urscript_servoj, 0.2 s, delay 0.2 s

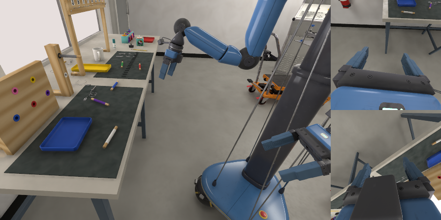R joints 55 -3 118 9 -101 -165, 322 -504 151, 27 -11 -96, 89 40 20, 94. L joints -5 -17 116 38 -58 124, 460 66 158, 59 -57 -57, -75 -66 -11, 94. Torso joints 815. Base. Camera 857 82 489, -55 -60 -57, -75 66 4
servoj([0.9626, -0.0533, 2.0656, 0.1585, -1.7610, -2.8837]) # right
rq_move(0) # right
servoj([-0.0851, -0.2959, 2.0330, 0.6666, -1.0050, 2.1704]) # left
rq_move(0) # left
set_torso([0.815])
set_base([0.000, 0.000, 0.0000])

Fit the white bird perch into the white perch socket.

servoj([0.9612, -0.0536, 2.0656, 0.1577, -1.7605, -2.8827]) # right
servoj([-0.0838, -0.2952, 2.0314, 0.6680, -1.0053, 2.1687]) # left
set_base([0.075, -0.061, 0.0370])
